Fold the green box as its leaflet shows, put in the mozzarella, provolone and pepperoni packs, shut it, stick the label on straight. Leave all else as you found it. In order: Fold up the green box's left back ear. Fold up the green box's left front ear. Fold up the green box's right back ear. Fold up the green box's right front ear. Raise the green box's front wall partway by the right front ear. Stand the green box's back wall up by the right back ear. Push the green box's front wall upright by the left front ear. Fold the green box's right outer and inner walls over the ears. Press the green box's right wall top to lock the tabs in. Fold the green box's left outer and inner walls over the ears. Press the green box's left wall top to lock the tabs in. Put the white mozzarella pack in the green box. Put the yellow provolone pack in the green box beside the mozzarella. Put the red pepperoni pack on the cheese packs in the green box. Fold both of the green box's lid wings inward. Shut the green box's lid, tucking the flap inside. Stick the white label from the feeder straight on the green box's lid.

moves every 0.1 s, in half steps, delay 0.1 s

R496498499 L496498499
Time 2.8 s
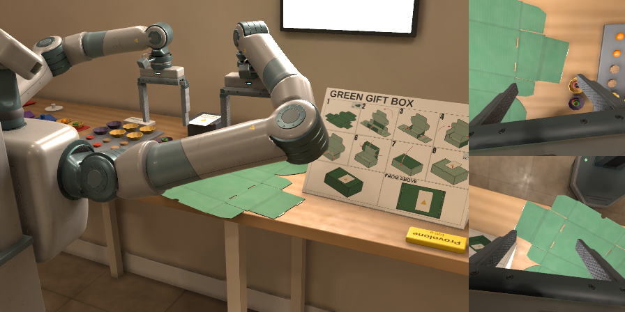C521 R508609564500600500407500537128e527576489 L443618639500600500407500537128e359565647

R496494499 L496496499
R496488499e501490503 L496488499e504494500
R498478499e501480503 L498478499e504482500
R498466499e502468501 L498466499e504470500
R496454499e500456500 L498456499e504458500
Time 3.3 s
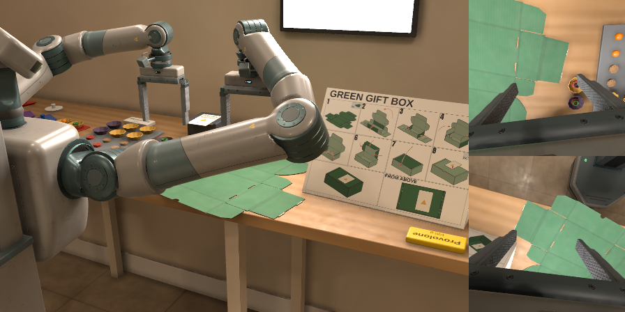C521 R508608564500600500407500537128e527574489 L443617639500600500407500537128e359564647

R496444499e499446502 L497444497e505450498
R496432499e499440504 L497432497e506442496
R496432499e499440504 L496432499e506442496
R498436499e499442502 L498436499e505444498
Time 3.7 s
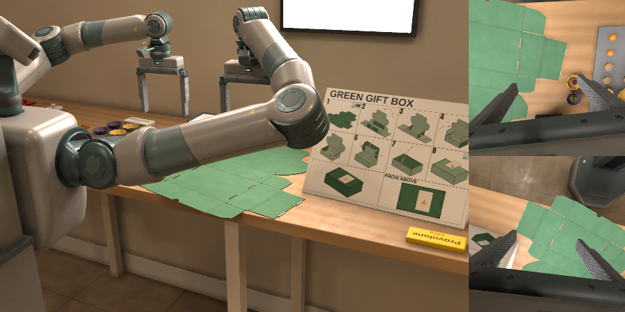C521 R508600564500600500407500537128e527567489 L443609639500600500407500537128e359556646

R498438499e499442502 L498438499e505444498
R498442499e500444500 L498442499e504446500
R496442499e502444501 L496442499e504446500
R497442497e502444501 L496442499e504446500
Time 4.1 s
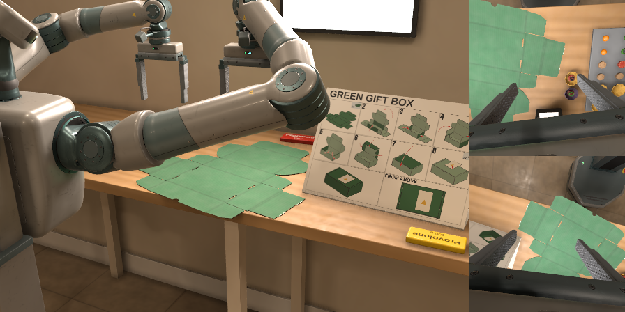C521 R508590564500600500407500537128e527557489 L443599639500600500407500537128e359546646

R496438499e501442503 L496440499e504444500
R496438499e499440502 L496438499e504444500
R496440499e499442502 L496440499e504444500
R496440499e499442502 L496440499e504444500
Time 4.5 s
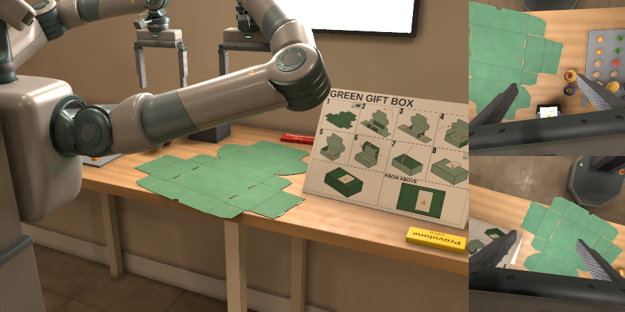C521 R508580564500600500407500537128e527548489 L443590639500600500407500537128e359537646

R496440499e501442503 L496440499e504444500
R498438499e501442503 L496438499e504444500
R498438499e501442503 L496438499e504444500
R496440499e499442502 L498440499e505444498
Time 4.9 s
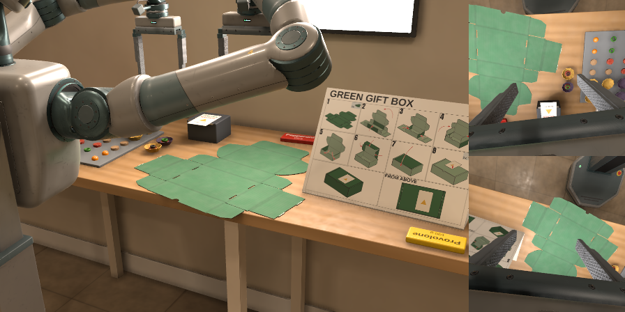C521 R508571564500600500407500537128e527538489 L443580639500600500407500537128e359528646

R496444499e500446500 L498444499e504448500
R496442499e500444500 L499444497e505448498
R497444497e502446501 L497446497e504448500
R496442499e501444503 L497442497e504446500
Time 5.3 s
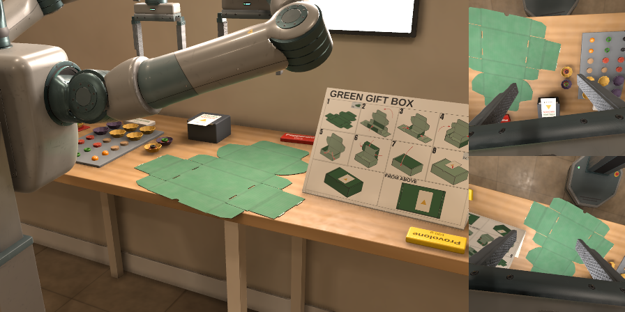C521 R508562564500600500407500537128e527529489 L443571639500600500407500537128e359519646

R496440499e501442503 L496440499e504444500
R496438499e499440502 L496438499e504444500
R496442499e500442500 L496442499e504446500
R496450499e502448501 L496450499e504450501
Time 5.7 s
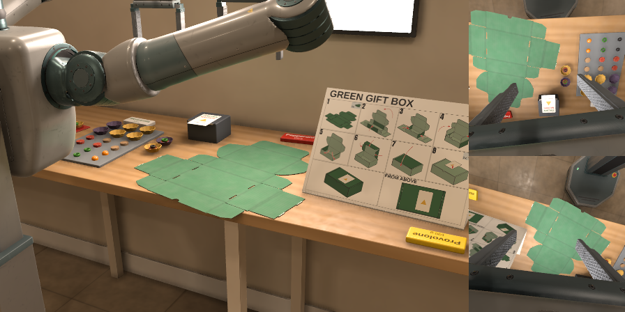C521 R508553564500600500407500537128e527520489 L443562639500600500407500537128e359509646

R496462499e502458501 L496462499e504460501
R496474499e502472501 L496474499e504474501
hold
hold
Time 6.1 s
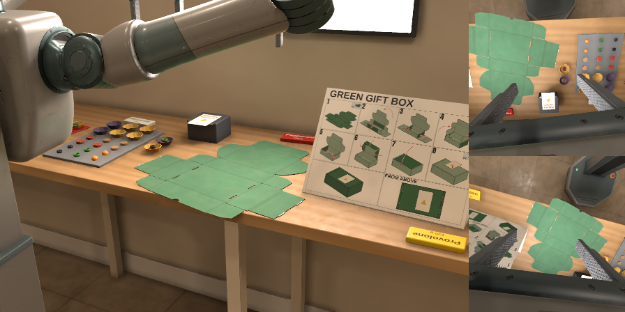C521 R508546564500600500407500537128e527513489 L443556639500600500407500537128e359502647

hold
hold
B498498498
B492492489
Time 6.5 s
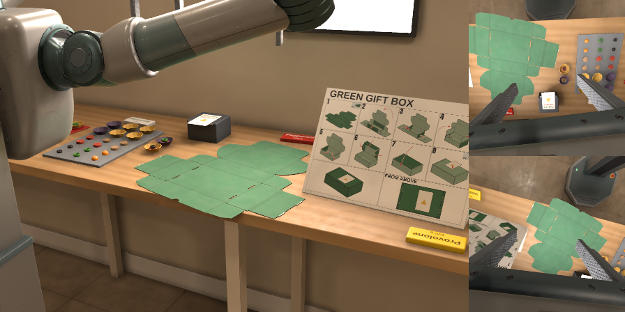C521 R508546564500600500407500537128e527512489 L443555639500600500407500537128e359501647

R500496496 B481483475
B470474460
B462467449
B456463442
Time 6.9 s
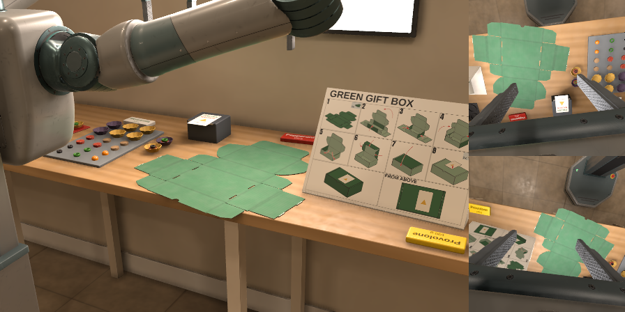C521 R515546541501600499410501545128e528513468 L456555621500600499411501545128e371501638

B454462440
B456463442
B461467449
B469474458
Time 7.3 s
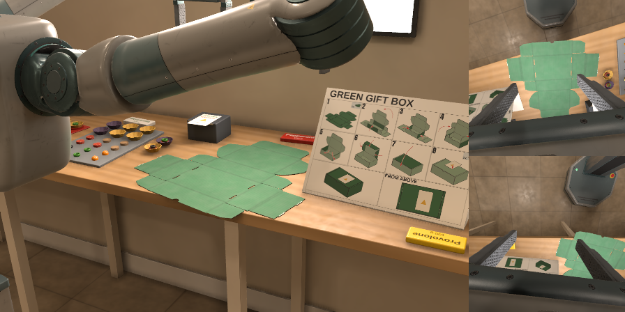C521 R525546488500600501420500559128e524513417 L481555577499600500420499560128e398501611

B479482471
B491491485
hold
hold
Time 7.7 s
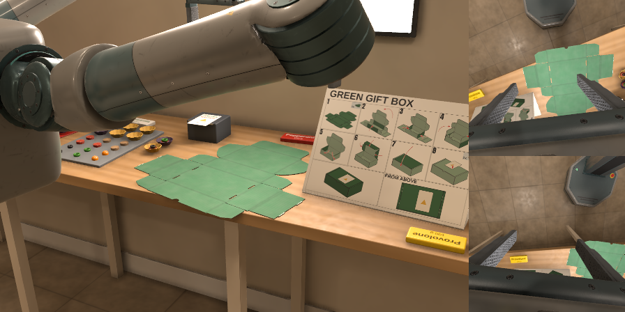C521 R525546467500600500424500565128e518511392 L487554559500600500424499565128e411502596

hold
hold
hold
hold
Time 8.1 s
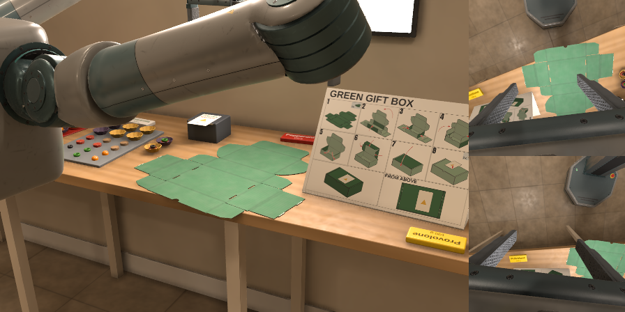C521 R525546469500600500424500565128e518512392 L488555562500600500424500565128e411501596

hold
hold
hold
hold
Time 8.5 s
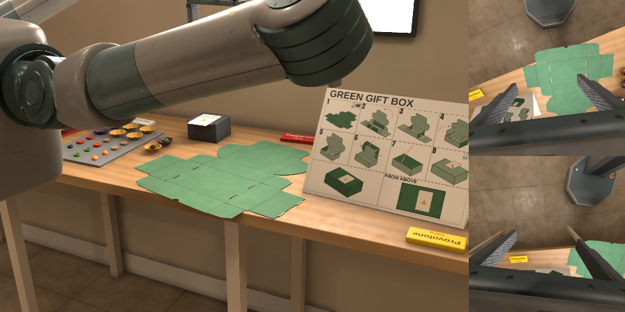C521 R525546469500600500424500565128e518512391 L488555561500600500424500565128e411501596

hold
hold
L496498499
L496500499498498499500
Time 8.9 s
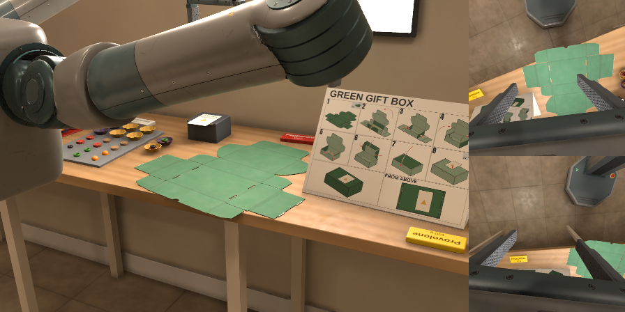C521 R525546469500600500424500565128e518512391 L488555561500600500424500565128e411501596

L497502492494496498500
L499502480490494498500e502504501
L499504468484492498500e502504501
L502504456478488496500e499504504
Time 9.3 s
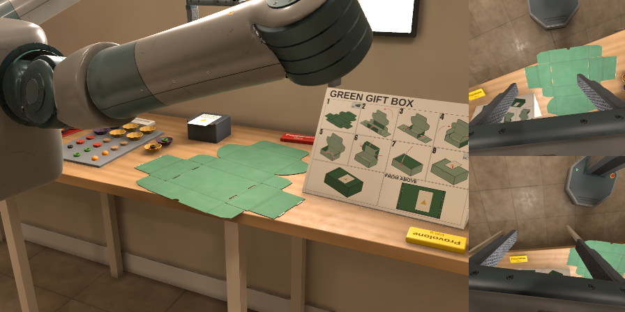C521 R525546469500600500424500565128e518512391 L488555559500600496423503563128e411502596

L502504445472484496500e497508507
L503500435467478496500e494508511
L503496424460474498500e494508511
L505490414453468499500e492512514
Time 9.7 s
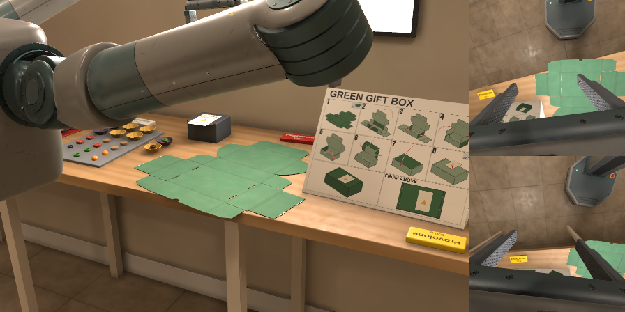C521 R525546469500600500424500565128e518512391 L489556550503598482417513555128e410502597

L506484406448464502500e492514516
L508474400442458506500e489516517
L511462399436454510500e488516519
L515448399430448514500e486516520
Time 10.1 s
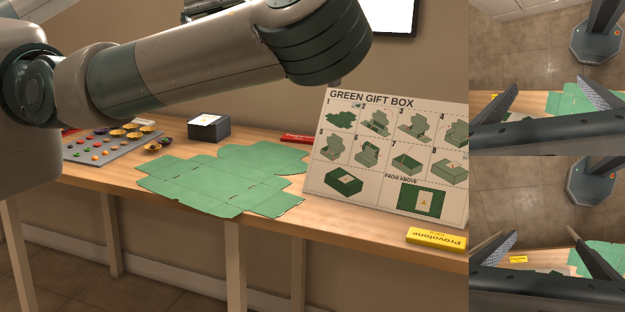C521 R525546469500600500424500565128e518512391 L490554535508589456408524531128e408503600

L520434403426444521500e485518522
L525420411422438526500e483518523
L533410425416434534500e482522525
L541400443413430542500e479524526
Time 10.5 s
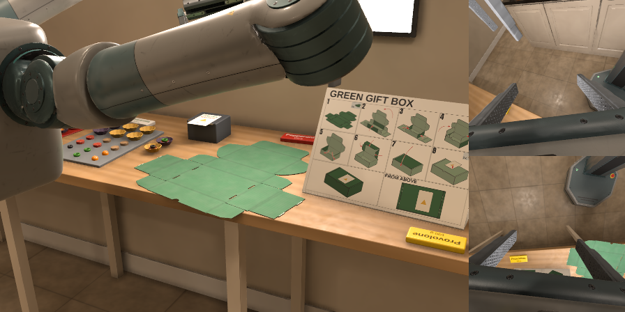C521 R525546469500600500424500565128e518512391 L494544520518567428402518492128e405505603

L550396463409428549500e479526528
L560396489407426554500e476526529
L569404516404426562500e477526528
L577416544402424567500e477526528
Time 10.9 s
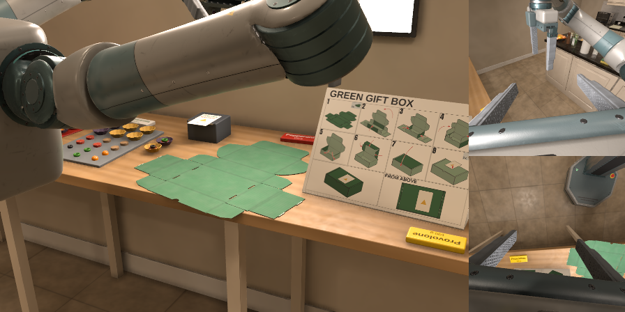C521 R525546469500600500424500565128e518512391 L503528514537534414414477454128e401508607

L583434570399424573500e475526527
L584460594397424579500e472526528
L582490617396424582500e475530527
L575520635395422584500e473528526
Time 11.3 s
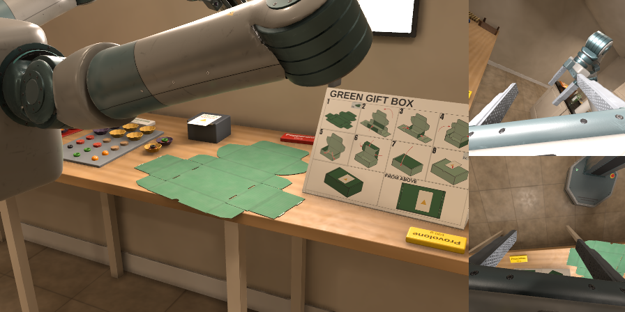C521 R525546469500600500424500565128e518512391 L516518525564509423457422455128e396511612

L562554648396422587500
L544588654398420588500
L523618652402420589500
L497644649405420588500e473524522
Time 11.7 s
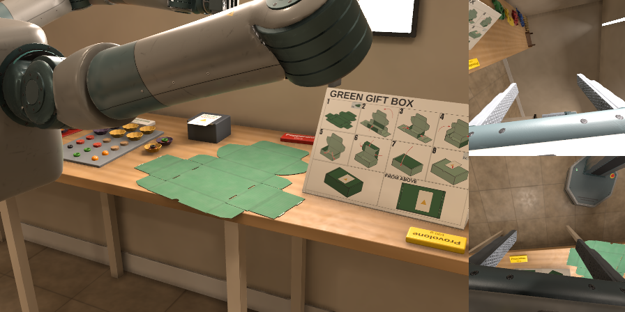C521 R525546469500600500424500565128e518512391 L527527548587510452512401503128e391514616

L470666641409420587500e473524522
L444682631413420587500
L420688626418418586500
L397692624423414584500
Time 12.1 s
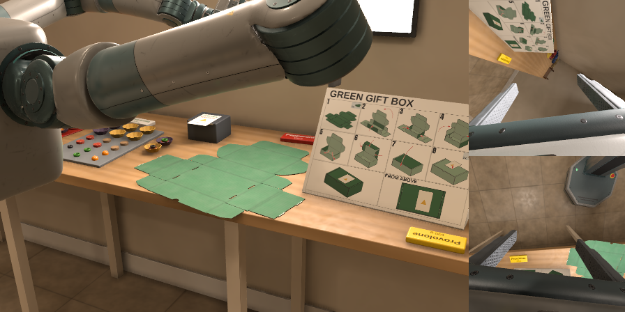C521 R525546469500600500424500565128e518512391 L523553571591537481541432561128e386519620

L377688627430410583500
L360680626436406578500e466516517
L348666624440404573500
L343650616448404568500
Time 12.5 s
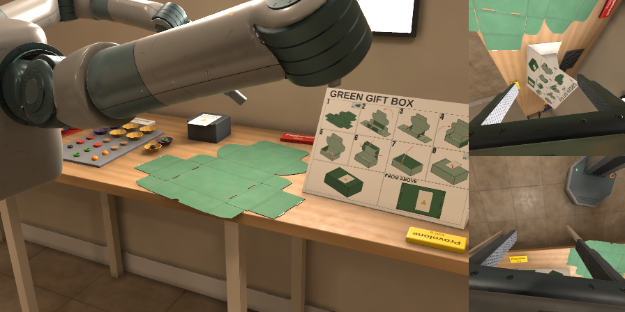C521 R525546469500600500424500565128e518512391 L504583591570571500520480596128e380522624

L341630602455408562500
L342612588461412558500
L349594571467420552500
L358578557473426548500
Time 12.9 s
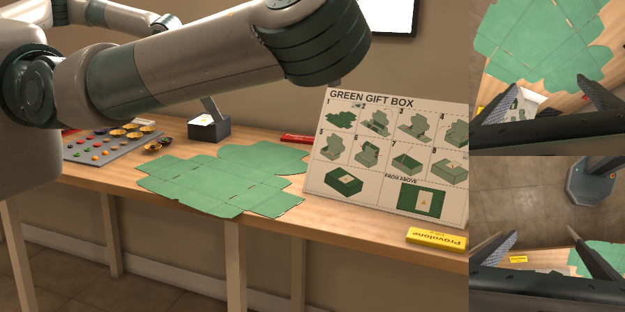C521 R525546469500600500424500565128e518513391 L480605607540591507472505596128e373526627

L370564543477434543500
L383550532481444540500
L397540523485452535500
L413530516489460530500
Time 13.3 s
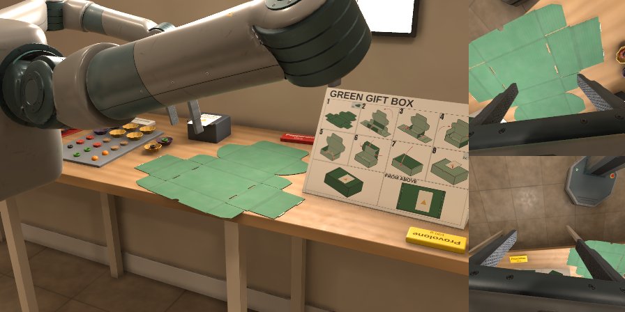C521 R525546469500600500424500565128e518513391 L459615614515599504439506579128e368529629

L430522510491468522500
L447514505494476517500
L464508504496484511500
hold
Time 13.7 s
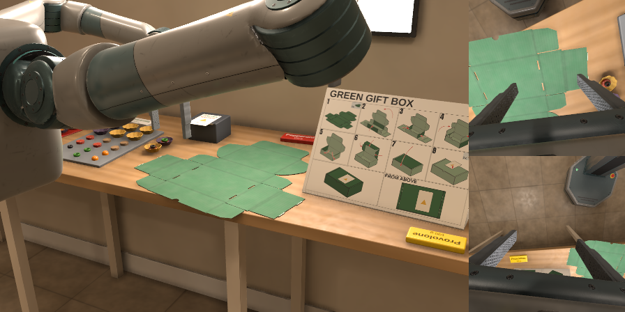C521 R525546469500600500424500565128e518513391 L448619616502600501425501567128e366531629

hold
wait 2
L496498500
hold
R491512518
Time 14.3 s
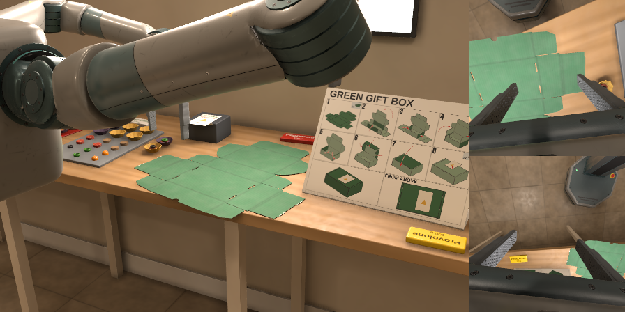C521 R525546469500600500424500565128e518513391 L447620616500600500424500565128e365531629

R479540556
R468566595500500500497
R460584622e520434582
R457590631e522430600 L497500501
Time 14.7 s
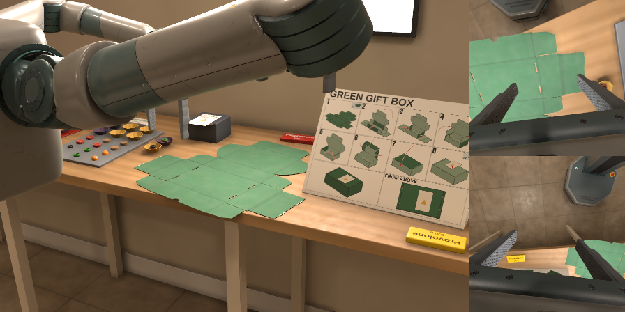C521 R523551475500600500424500565125e519510395 L447619616500600500424500565128e365531630

R456594633e523432614
R456594633502500501496e526442630
R456596633e526450640
R456596633
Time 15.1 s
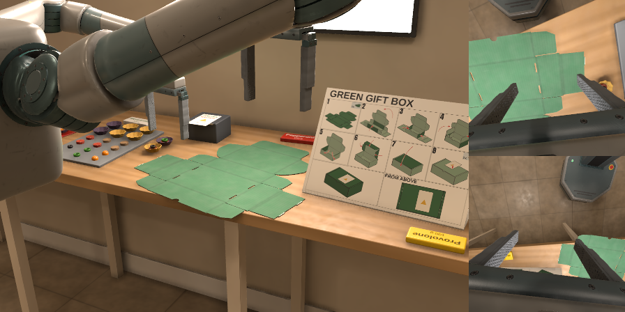C521 R517565496500600499424501565121e523498412 L447620616500600500424500565128e365531630

R456596633
R456596633503500499497e536526659
R455596635e537550662
R455596635e528556663
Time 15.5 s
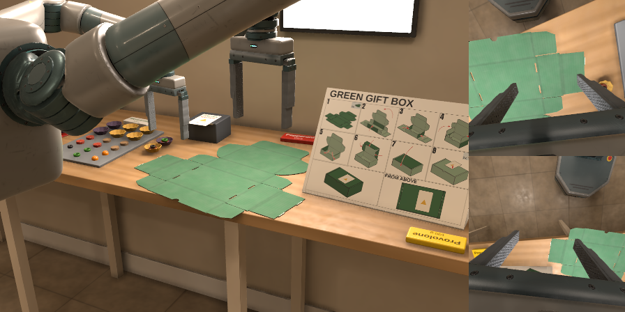C521 R511581517500600498424501565118e527494437 L447620616500600500424500565128e365531630

R455596635504500501500e511546663
R456594633504500501497e498542662
R456594633e488546660
R456594633e478548659
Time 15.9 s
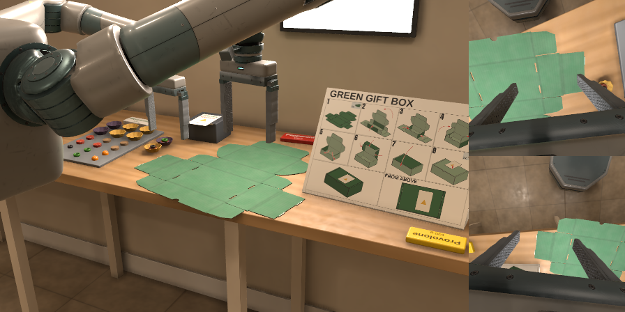C521 R504596539500600498424501565115e530501463 L447620616500600500424500565128e365531630

R456596633
R458596634503500499496
R458596634
R458598632504500500497
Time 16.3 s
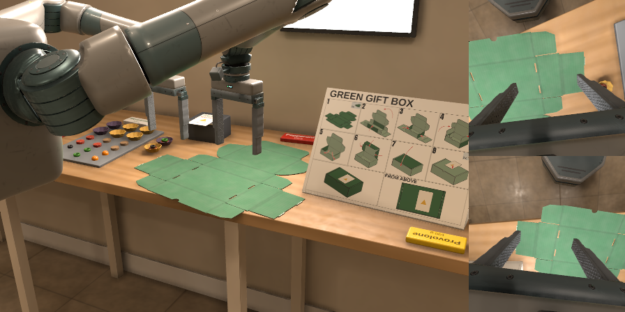C521 R498612560500600498424501565111e526509488 L447620616500600500424500565128e365531630

R461604626
R465614615504500500492e444596618
R469628599
R476618574
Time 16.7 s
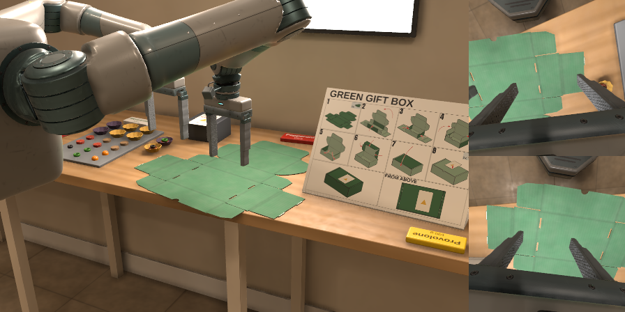C521 R491628580500600499424500565100e518523509 L447620616500600500424500565128e365531630

R486580544
R495540519
hold
hold
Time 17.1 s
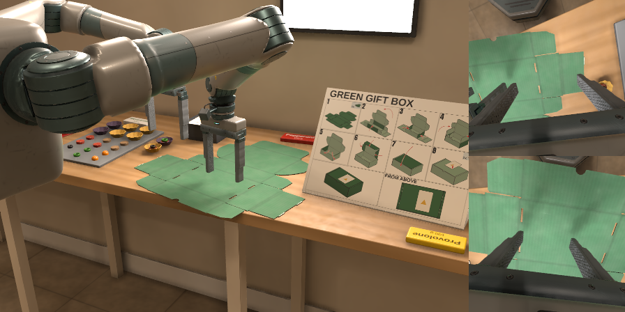C521 R488643590500600500424500565100e512534519 L447620616500600500424500565128e365531630

R501498498
hold
hold
hold
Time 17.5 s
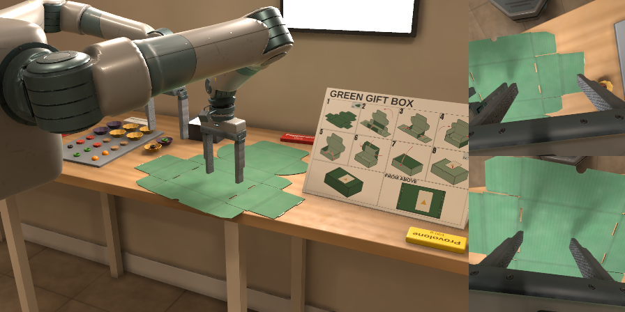C521 R488644590500600500424500565100e512535519 L447620616500600500424500565128e365531630

R501496498
hold
hold
R499496497
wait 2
R497516497 L506512524500500500466
